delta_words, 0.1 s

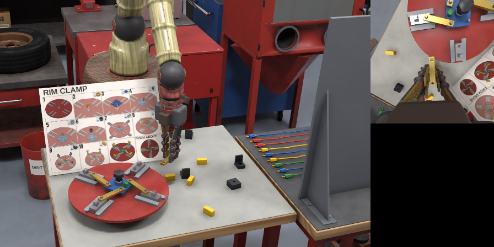R -10 907 1495, 1 100 0, -86 1 51, 15. Base. Camera 1041, 2 47 88, 100 -4 0

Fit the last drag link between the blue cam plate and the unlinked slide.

R left 60 up 17 near 17 cw 7 tipleft 1 close 8
